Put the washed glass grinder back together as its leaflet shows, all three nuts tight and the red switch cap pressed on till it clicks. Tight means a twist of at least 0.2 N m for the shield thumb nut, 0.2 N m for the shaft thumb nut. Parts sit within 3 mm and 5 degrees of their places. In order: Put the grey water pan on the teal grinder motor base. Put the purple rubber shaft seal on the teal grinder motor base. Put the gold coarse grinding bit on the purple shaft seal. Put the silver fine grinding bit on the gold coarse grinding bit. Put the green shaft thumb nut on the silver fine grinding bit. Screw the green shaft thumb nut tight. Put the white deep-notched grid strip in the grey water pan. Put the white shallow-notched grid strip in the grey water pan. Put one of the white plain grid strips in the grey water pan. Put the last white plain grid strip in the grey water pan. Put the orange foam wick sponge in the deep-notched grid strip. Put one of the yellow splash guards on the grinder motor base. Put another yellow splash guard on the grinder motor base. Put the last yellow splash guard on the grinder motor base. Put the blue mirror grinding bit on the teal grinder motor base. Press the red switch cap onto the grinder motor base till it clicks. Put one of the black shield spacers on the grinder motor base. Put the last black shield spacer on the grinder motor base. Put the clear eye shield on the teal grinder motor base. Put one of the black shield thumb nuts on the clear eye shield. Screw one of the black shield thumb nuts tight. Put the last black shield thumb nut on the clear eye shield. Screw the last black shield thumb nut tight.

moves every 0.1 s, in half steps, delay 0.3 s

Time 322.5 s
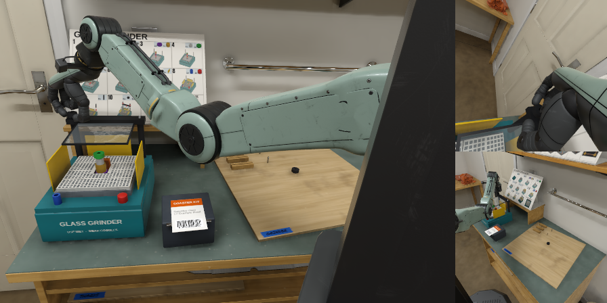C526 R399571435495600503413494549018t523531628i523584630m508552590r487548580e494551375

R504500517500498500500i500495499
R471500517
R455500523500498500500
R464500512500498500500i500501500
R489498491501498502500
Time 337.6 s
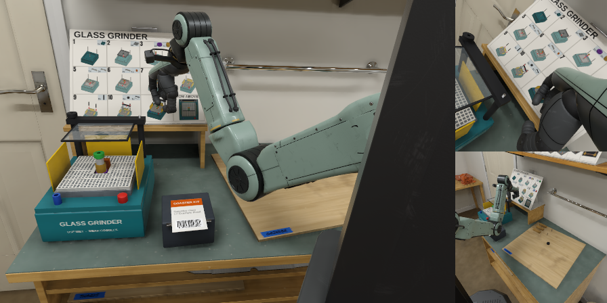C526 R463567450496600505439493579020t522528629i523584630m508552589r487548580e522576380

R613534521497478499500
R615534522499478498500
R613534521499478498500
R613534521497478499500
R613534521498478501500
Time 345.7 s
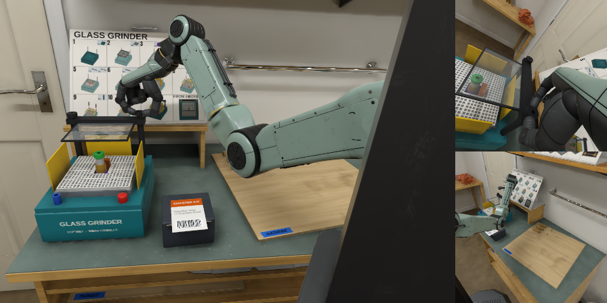C526 R441570444495600501403495522008t523536629i525573631m508554576r486551567e517565387

R502500499500532500500
R502500499500538500500
R502500499500538500500
R502500499502538499500
R502500499502538499500
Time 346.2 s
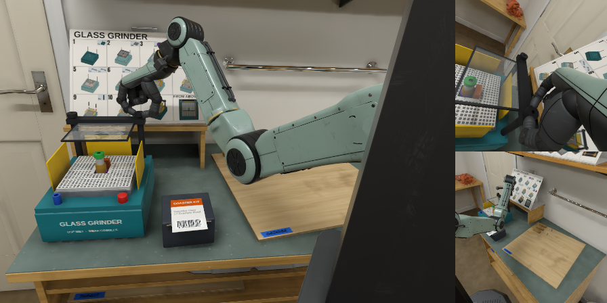C526 R441570444495600502409494540008t523536629i525574631m508554576r486551567e516568383

R502500499500536500500
R502500499500536500500
R501500497502538499500
R499500498502538499500
R499500498501536497500
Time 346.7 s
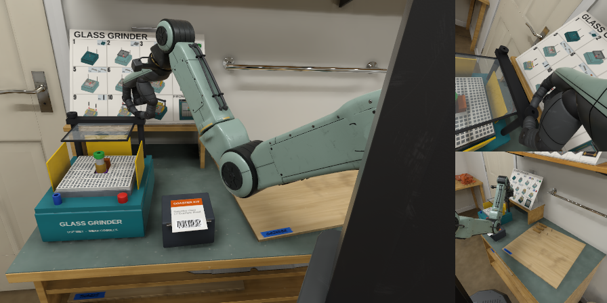C526 R441570444495600503429494570008t523536629i525574631m508554576r486551567e513572378

R502500499499534498500t501506498i501494497
R500500500500520500500t500502499i500498499
R499500498502506499500t500499500i500501500
hold
Rt500499500
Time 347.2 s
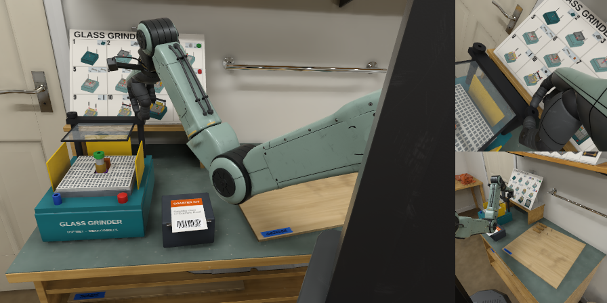C526 R442570444497600504454495588009t523536629i525574631m508554576r486551567e509571374

Rt500499500i500501500
R500500500t500496500i499503500
Rt500493500i499508500m500499504r500499503
Ri499507499m500499507r500499506
Rt500498500i499504500m500500507r501499506
Rt500501500m500500507r501499507
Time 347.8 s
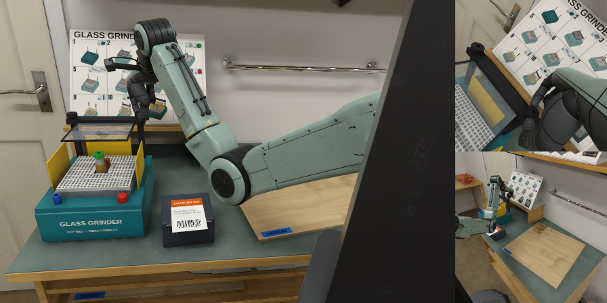C526 R442570444498600505454495589014t522532629i524577631m508554576r486551567e509572373

Rt500502500m500500507r500499506
Rr500499505
Rr500499503
Rm500500501
R502498503
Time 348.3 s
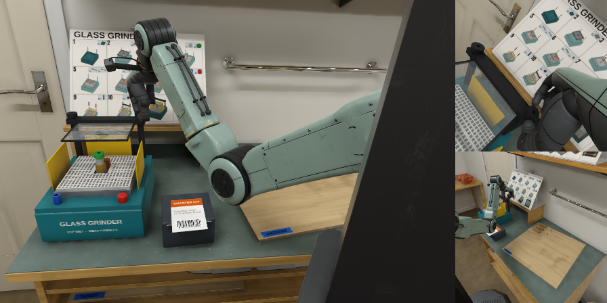C526 R442570444498600505454495589019t522529629i523583631m508553587r486549578e509571373

R505498523
R509498539500498500500
R503500519500496500500
R493500493500496500500
R480502480500496500500t501503499
R471502481
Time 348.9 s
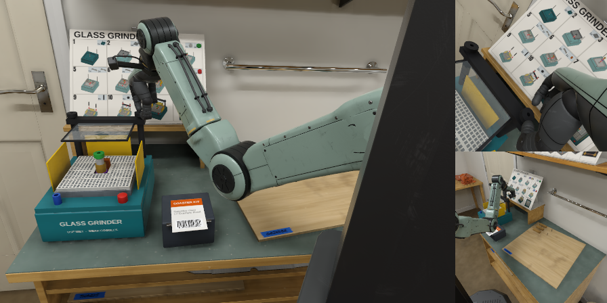C526 R443570448498600505453495588021t522528630i523583631m508553589r487548580e509570376

R466500492500498500500t503503499
R470502498500496500500
R499502477500496500500t502505498
R530500451
R532500469498496501500t500501500
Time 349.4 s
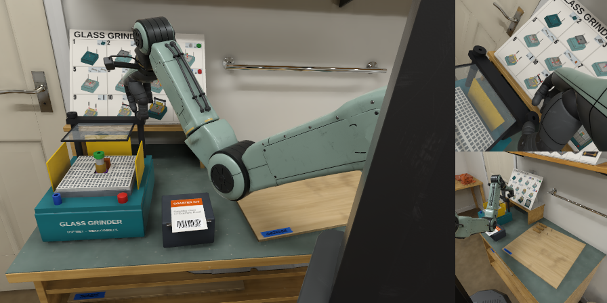C526 R438570445498600505450494586021t522528630i523583631m508553589r487548580e507569374

R519498504t499499501
R519502521499498498500t499498501i500497499
R526502521499498498500i499497498
R532500508500496500500i500497499
R528500503i500497499
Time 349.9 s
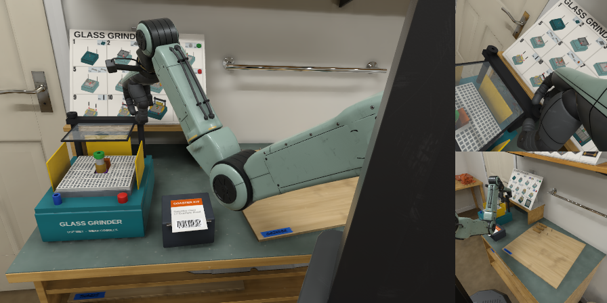C526 R441570440497600505447494584018t523531629i523585632m508553589r487548580e510573373

R499500527500498500500i500496499
R468500550499496498500
R471502529i500499500
R484502491501496502500i500501500
R483498475
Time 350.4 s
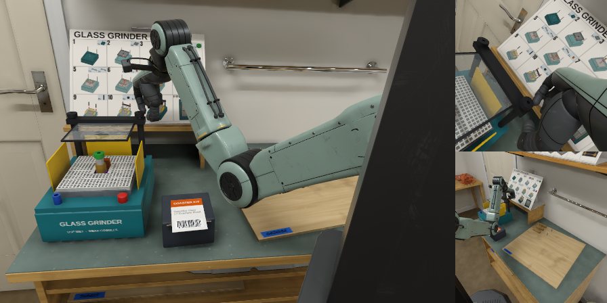C526 R445570447497600505444495583018t522530629i523582630m508553589r487548580e511570377

R474500479500498500500
R466502489500496500500t503501499
R468502495t504502498
R501502476500498500500
R535502455500496500500t501503498
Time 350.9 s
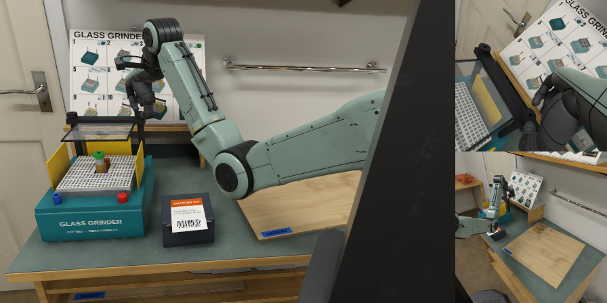C526 R440570446497600504442495581019t520529630i523582630m508553589r487548580e510570376

R536500474500496500500t500501500
R519498507t499500500
R517500525499498498500t499499501
R527500526
R532500512498498501500i499497499
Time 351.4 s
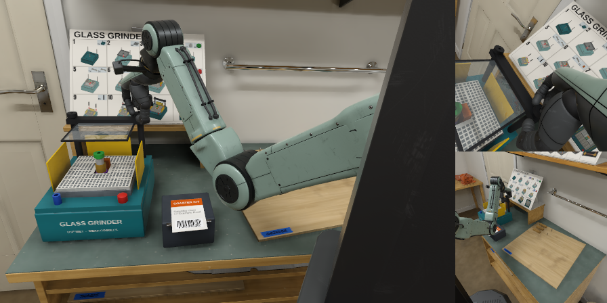C526 R441570439496600505438494578019t524531628i523585631m508553589r487548580e511574373

R528500506500496500500
R493500526500496500500i500496499
R462500544500496500500
R466500525500496500500i500499500
R484500491i500501501
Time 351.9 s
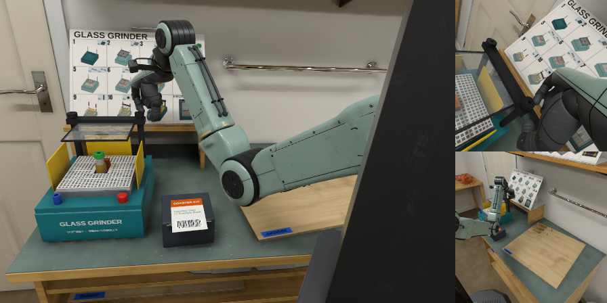C526 R447570444497600504436494577019t523530629i522584631m508553589r487548580e514574376

R486498476501498502500
R476502475500496500500
R467502483500496500500i500501500
R470502491500496500500t503502499
R503502476t502503498
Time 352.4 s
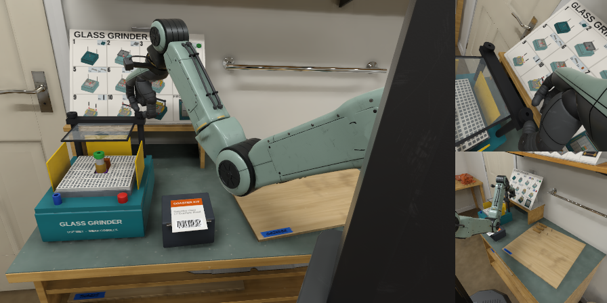C526 R441570446497600504434495575019t520529629i523582631m508553589r487548580e511570377

R537500459500498500500
R537500476500496500500t500501500
R517498508500496500500t499500501
R512500526
R522500526500498500500t499499500i499497499
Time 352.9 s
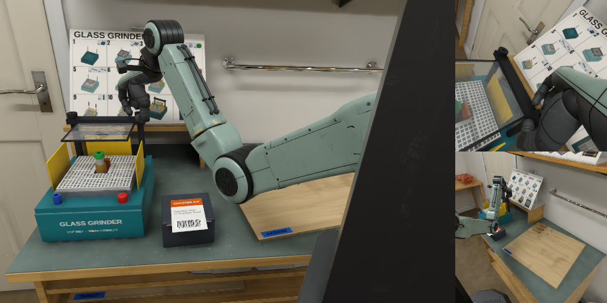C526 R441571439496600504431494572018t524531628i523583631m508553589r487548580e513574374

R531500518498496501500
R528500510
R492500524500498500500i500496499
R458500542500496500500
R464500522500496500500i500499500
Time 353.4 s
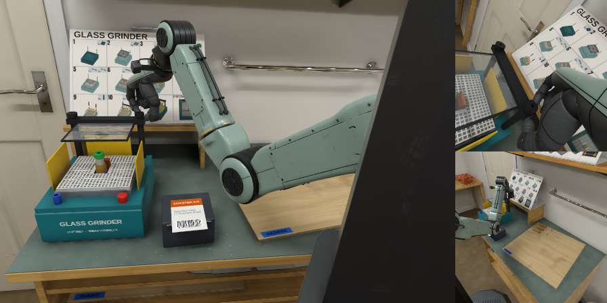C526 R445571444496600504429495570019t522530629i522585631m508553589r487548580e515573377

R485500488501496502500i500501500
R488498472501496502500t501501500
R480500473
R469502482502498499500t503501500
R471502488500496500500t503502499
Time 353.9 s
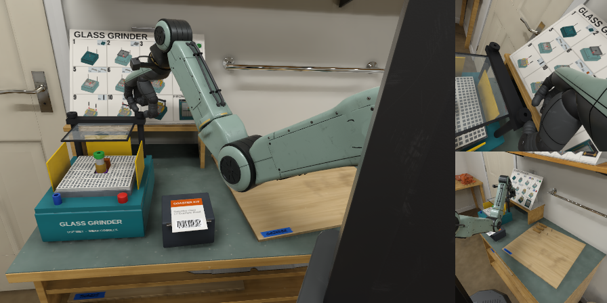C526 R441571448496600503426495567018t520529629i523582630m508553589r487548580e513570379

R506502477500496500500
R543500464500496500500t501503498
R540500481t500501499
R517498511500496500500t499500500
R510500527
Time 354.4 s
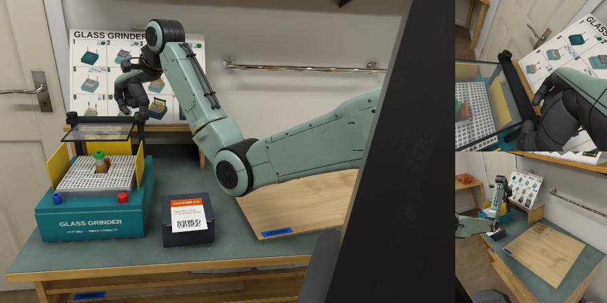C526 R439571441496600504424495565018t523530629i523582630m508553589r487548580e514573376

R519500528499498498500
R529500519498498501500
R528498513498498501500i500497499
R490500525500496500500i500496499
R454500535i500496499
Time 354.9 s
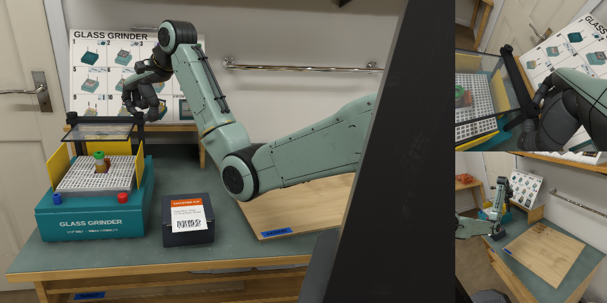C526 R444571444496600503422495562019t522531628i523585631m508553589r487548580e516573379

R461500517500496500500i500499500
R487500487i500501500
R491500472501498502500
R483500471501496502500
R472500480t503500500
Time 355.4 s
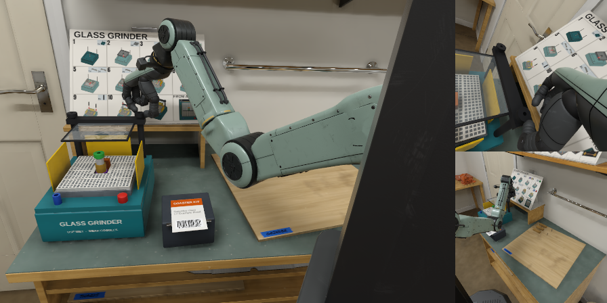C526 R441571449497600502420496560018t521529629i523581630m508553589r487548580e514568382

R471502485502496499500
R506502477t503502499
R547502469500498500500
R542500487498496501500t500501499
R516498513t499500500
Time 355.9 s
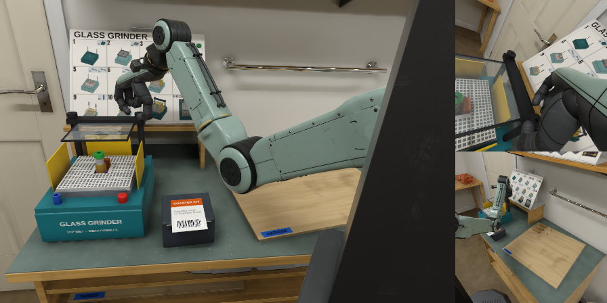C526 R437571442496600503418494557019t523529629i523582630m508553589r487548580e513571378

R508500526499498498500
R517500529499498498500t499500500
R527500523500498500500t499500500
R530498513500498500500i499497499
R519498504500498500500i500496499
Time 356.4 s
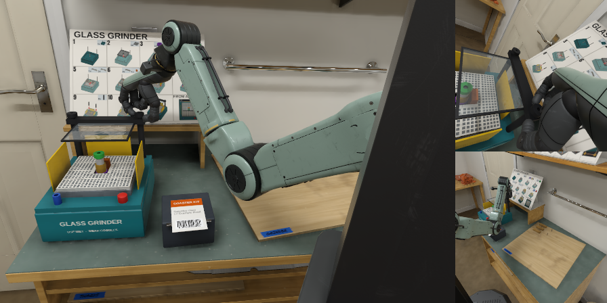C526 R443571442496600503416495554019t523530629i523584631m508553589r487548580e516572380

Ri500495499
hold
hold
R477500513500498500500
R456500524500496500500i500497499
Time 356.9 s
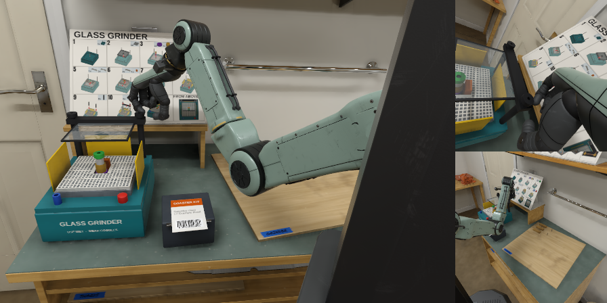C526 R448571446496600503415495553019t522530629i523583631m508553589r487548580e519572382

R458498506500496500500i500499500
R471500481501496502500i500502500
R480500466
R481498460501496502500
R498500465t503501499
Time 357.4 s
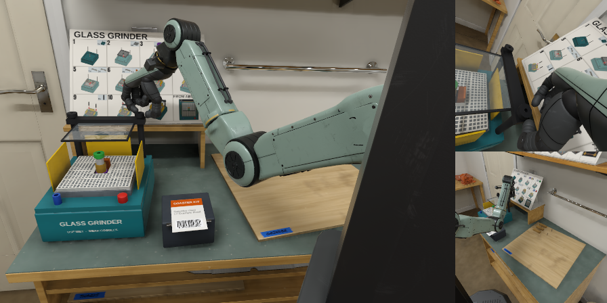C526 R440571447496600502414496551018t521530629i523580630m508553589r487548580e515568383

R523502477499496498500
R533502502
R528498527500496500500
R522498536t499500500
R517500539500498500500
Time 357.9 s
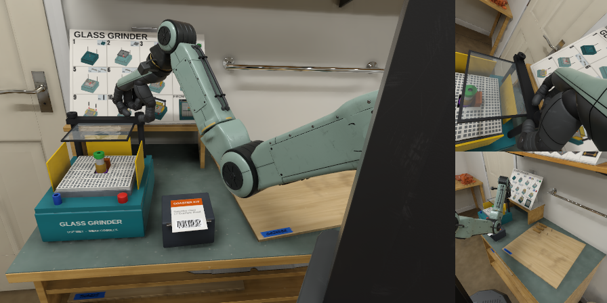C526 R441571439495600503412495548018t523530628i523582630m508553589r487548580e516572380

R498500533500498500500i500497500
R476498521500496500500
R468498495
R474500472500498500500
R481500464501496502500
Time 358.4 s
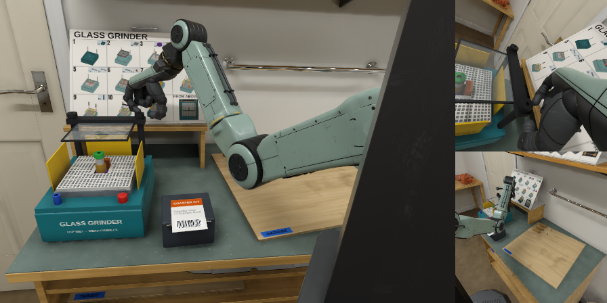C526 R444571448496600502411495545018t522530628i523582630m508553589r487548580e516567385

R485500462501496502500t503501500
R504502466500496500500t503502500
R527500480
R533500507500498500500
R526500528500496500500
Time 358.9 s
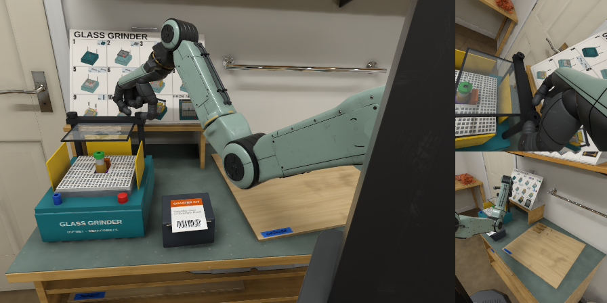C526 R438571441495600503409494542019t522530629i523582631m508553589r487548580e515570381

R518498538497496499500
R515500541499498498500t499500500
R495500532500498500500i500497499
R473498518501496502500
R468498492500496500500
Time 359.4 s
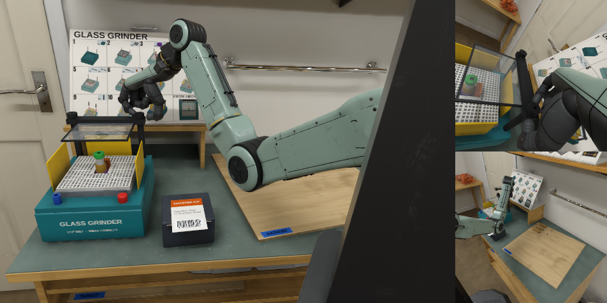C526 R444571445495600502408495539019t523530629i523584631m508553589r487548580e518569385

R477500472500498500500
R485500462501498502500
R490500459501496502500t503501500
R507500467500496500500t503502499
R527502482499496498500
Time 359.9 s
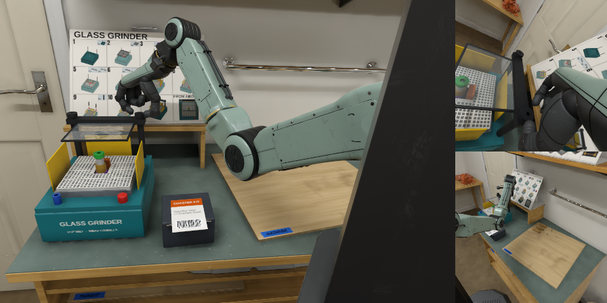C526 R439571445495600502407495536019t520529629i523582631m508553589r487548580e515567384

R530500509
R523500531500496500500
R517500539
R512500540500498500500
R493500533500498500500
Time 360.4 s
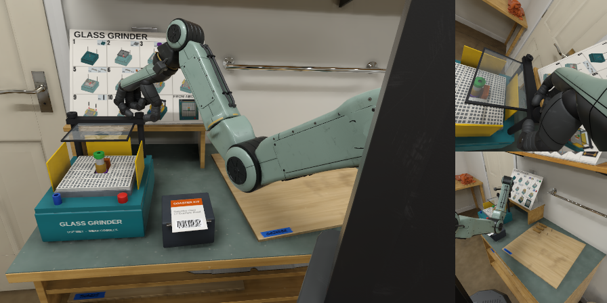C526 R442571441495600502406495533018t523530628i523582631m508553589r487548580e517570383

R473500518500496500500
R469498489500496500500
R478500467
R486500461501498502500
R490498459501496502500
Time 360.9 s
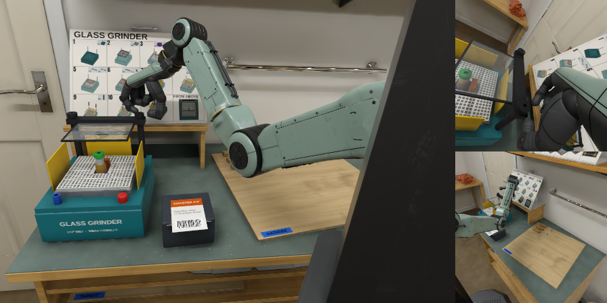C526 R441571449495600501404495529018t523530628i523582631m508553589r487548580e516564387

R507498467500496500500t502501500
R529500483499496498500
R533502510
R521500532500496500500
R512500540
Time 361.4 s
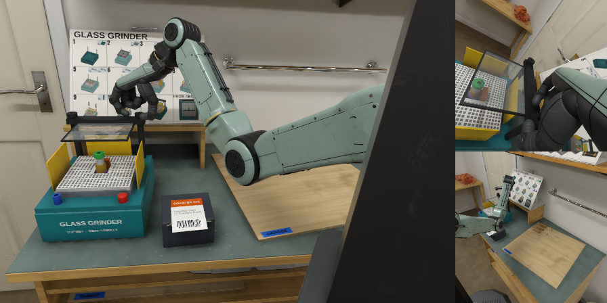C526 R440571440495600502404495526018t523530628i523582631m508553589r487548580e517569383

R510500541500498500500
R497502517
R481500486498498501500
R480500480500498500500
R489500491
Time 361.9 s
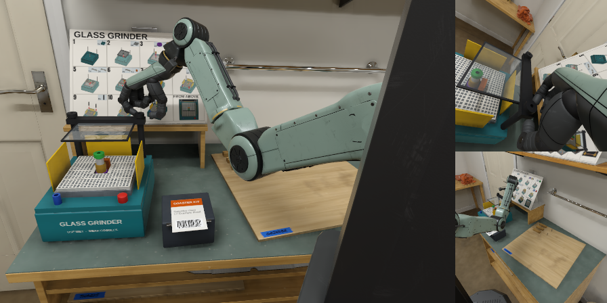C526 R444571447495600501403495523018t523530629i523583631m508553589r487548580e518566388

hold
hold
hold
hold
R499498498
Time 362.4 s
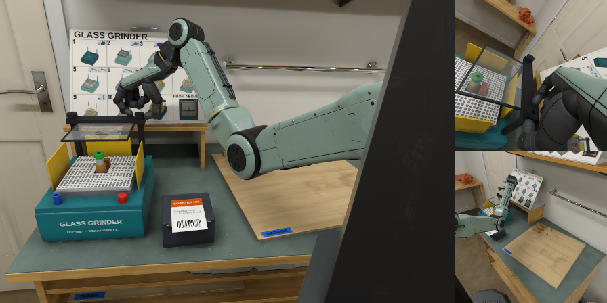C526 R441571445495600501403495522018t523530629i523582631m508553589r487548580e517566387

hold
hold
hold
hold
R499500498t500503500i501496500
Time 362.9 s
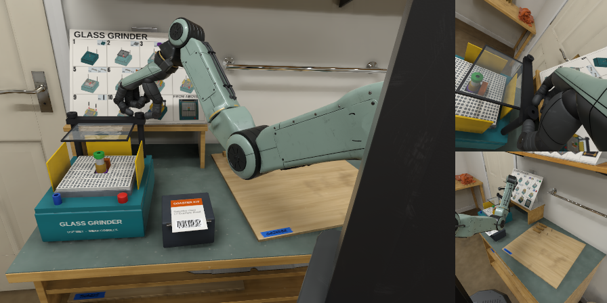C526 R441571444495600501403495522018t523530629i523582631m508553589r487548580e517566387

R499498498t500505500i501495500
Ri501495500
Ri500495500
Rt500497500i500495500
Ri500498500
Rt500505498i501495498m500500499r500500499
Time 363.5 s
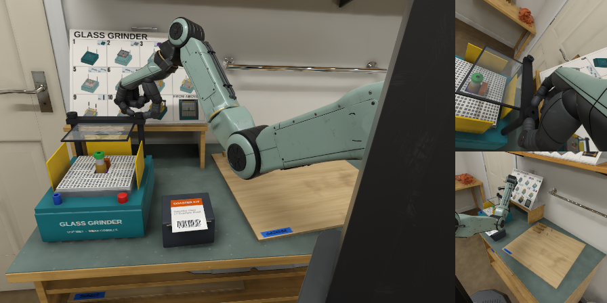C526 R441571444495600501403495522012t523534629i524577631m508553589r487548580e517565387

R502500499t501511496i502491495m500500496r500500496
Rt501511496
Rt500507498i501492497m500500496r500500496
Rt500508497i501491496m500500496r500500497
Rt501510496i502489495m500500496r500500497
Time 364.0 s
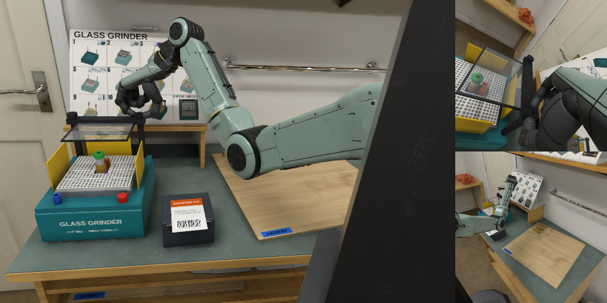C526 R441571444495600501403495522009t523535628i524574630m508553586r487548576e517566386

R500498500500508500500t500512495i502488494m500500496r500501497
R502498499500524500500t501513494i503486493m500500496r500501497
R502498499500534500500t501514494i503485493r500501497
R502498499500536500500t502515494i503484492m500500497r500501497
R502498499500538500500t502513495i502486493m500501497r500501497
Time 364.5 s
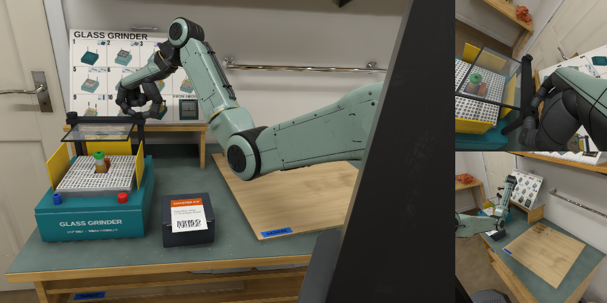C526 R441571444495600501405495530008t522536628i524574630m508553580r487549572e517567385

R502498499502538499500t503510496i502488494
R502498499502538499500t503506497i501492496m500501498r500501498
R502498499500538500500t503507497i501491496r500502499
R502500499500538500500t503509496i501489495
R503500501502538499500t504511495i502488494
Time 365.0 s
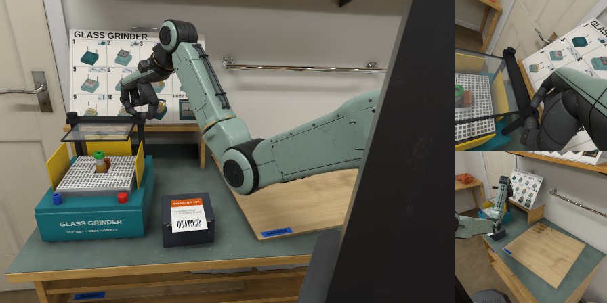C526 R441571444496600503422495562008t520536628i524574630m508554576r487551568e514571379

R502500499501538497500t504512494i503486493
R502498499499538498500t504514494i503485492
R502498499500538500500t505515493
R503500498502540499500i502484491
R503500498502540499500
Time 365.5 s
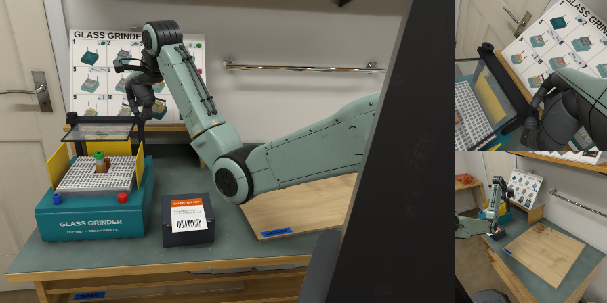C526 R441571444497600504449495586008t520536628i525574631m508554575r487552567e510572374

R503498498499538498500
R503498498499538498500
R503498498499540498500
R503498498499530498500
R503498498500514500500
